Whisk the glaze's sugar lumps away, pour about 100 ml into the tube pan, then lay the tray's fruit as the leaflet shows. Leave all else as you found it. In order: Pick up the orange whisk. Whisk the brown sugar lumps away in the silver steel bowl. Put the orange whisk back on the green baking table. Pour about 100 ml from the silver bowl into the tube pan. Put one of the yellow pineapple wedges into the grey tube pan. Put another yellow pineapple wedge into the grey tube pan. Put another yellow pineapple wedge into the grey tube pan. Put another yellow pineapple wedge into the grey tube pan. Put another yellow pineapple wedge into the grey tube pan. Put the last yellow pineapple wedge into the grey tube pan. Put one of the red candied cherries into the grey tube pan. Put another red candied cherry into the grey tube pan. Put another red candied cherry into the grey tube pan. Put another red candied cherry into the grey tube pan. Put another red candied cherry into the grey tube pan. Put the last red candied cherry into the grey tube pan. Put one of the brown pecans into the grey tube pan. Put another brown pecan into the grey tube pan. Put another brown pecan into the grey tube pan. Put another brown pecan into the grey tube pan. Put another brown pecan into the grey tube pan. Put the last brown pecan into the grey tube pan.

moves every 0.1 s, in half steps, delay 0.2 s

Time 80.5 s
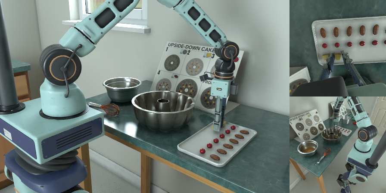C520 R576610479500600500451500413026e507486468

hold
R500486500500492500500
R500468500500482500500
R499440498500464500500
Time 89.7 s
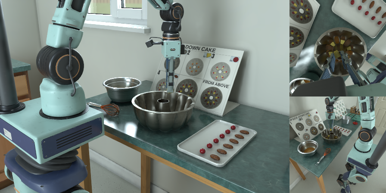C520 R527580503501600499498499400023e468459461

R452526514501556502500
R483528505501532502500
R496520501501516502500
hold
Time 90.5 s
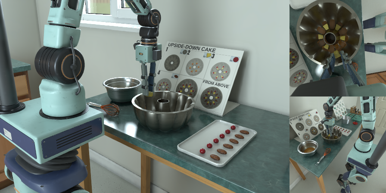C520 R509586507500600499438499421023e461458461

R503556497500498500500
R501576496502498499500
R501580498
R502570499
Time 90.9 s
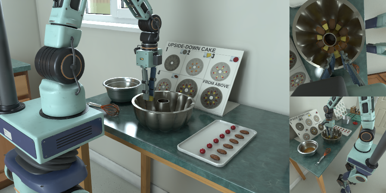C520 R509592506500600499439499421023e464459465

R500550500
R498532501499500498505
R500514500
hold
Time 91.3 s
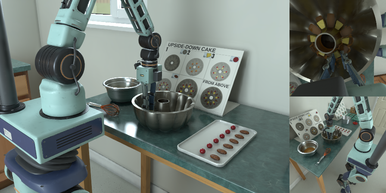C520 R509607506500600500439500421023e472465473

hold
hold
hold
R500484500
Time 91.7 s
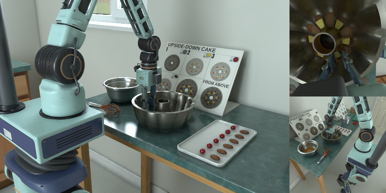C520 R509609506500600500439500421028e472465475

R500460500500500500497
R500426500
R501400496
R510398483
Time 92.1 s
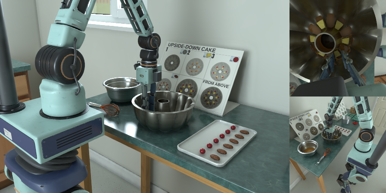C520 R509605506501600500439500421027e470464472

R523412464
R544446435501502502500
R560480407
R567504393
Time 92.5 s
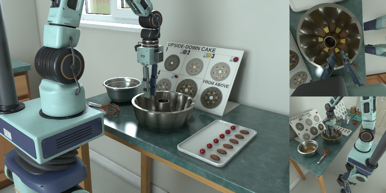C520 R511585502501600500439501421025e460457459

R569510392498502501500
R570510390
R571510392
R572510389
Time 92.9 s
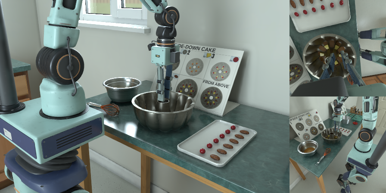C520 R525583481500600501438500421025e463457454

R569510394e550514485
R571512392499502498500
R567518395
R554542413
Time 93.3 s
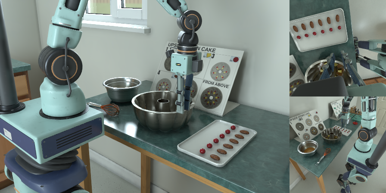C520 R541585458499600501438500422025e473459452

R542564436
R523560466
R507544490
R500524500
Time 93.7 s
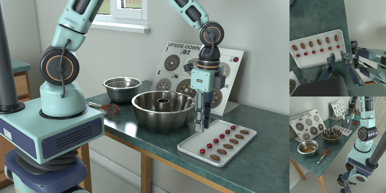C520 R553594439500600501437500422025e488465449

hold
hold
hold
R499510498498502501500
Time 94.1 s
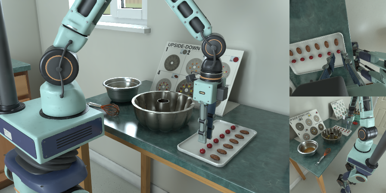C520 R554600438500600501437500422025e492468449

R501522496
R503536495
R503544495
R501540498
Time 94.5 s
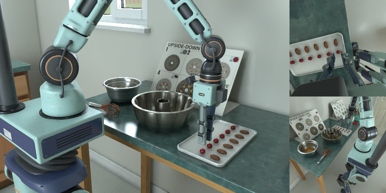C520 R554602437500600500437500423025e494469450

R500530500
R500514500
hold
hold
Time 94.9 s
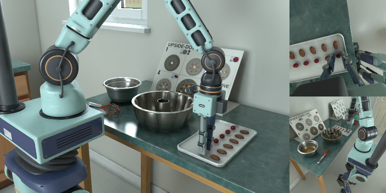C520 R554610437500600500436500423025e499473450

R500500500500500500490
hold
hold
hold
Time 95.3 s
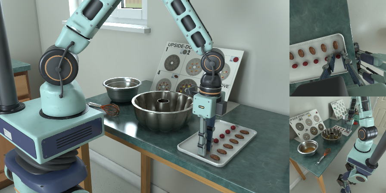C520 R554610437500600500436500423023e499473450

hold
R500500500500500500497
hold
hold
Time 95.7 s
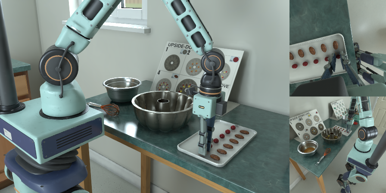C520 R554611437500600500436500423017e499473450

R501484502500504500500
R501462502500506500500
R498428501500512500500
R497402503500518500500
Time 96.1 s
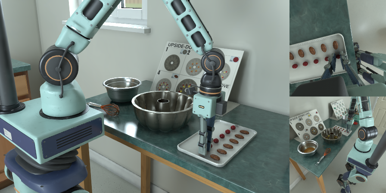C520 R554609437500600500436500424017e499473450

R489392528501524502500
R479402556501528502500
R468436584500528500500
R459466608500528500500
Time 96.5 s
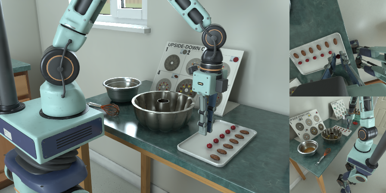C520 R553590439500600500426500432017e486465451

R455488617499528502500
R456494619501528502500
R455496617501526502500
R455496617500526500500
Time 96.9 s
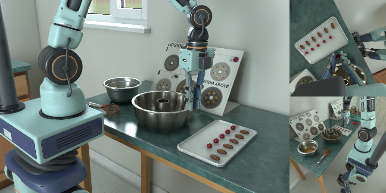C520 R545581461500600500414500449017e474460455

R458496619502526499500
R456496619502526499500
R454496620502528501500
R455498617501526502500
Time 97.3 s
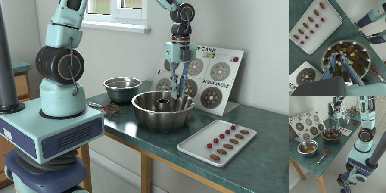C520 R535580486500600499406500467017e468459461

R461504603500524500500
R468514584502522499500
R480524554502516499500
R492530523502508499500
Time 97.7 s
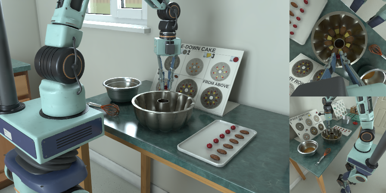C520 R526580510500600499401500485017e465461470

R497522505
hold
hold
hold
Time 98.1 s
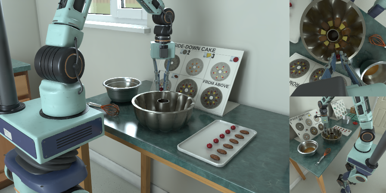C520 R523585518500600500400500493017e466463475

R502500499
hold
hold
hold
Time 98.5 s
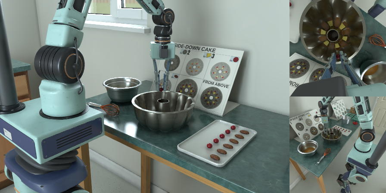C520 R523585518500600500400500493017e466463475

R500512500
R500528500
R500552500
R500570500
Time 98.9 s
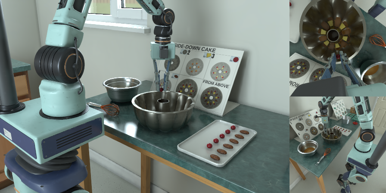C520 R523586518500600500400500493017e466464475

R498574499500502500500
R498564501
R500542500
R500528500502500499505
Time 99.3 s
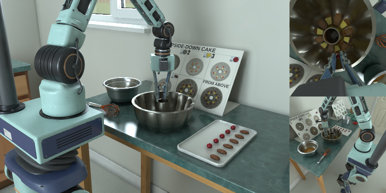C520 R522600517500600500400500494017e471468482

R500514500
hold
hold
hold
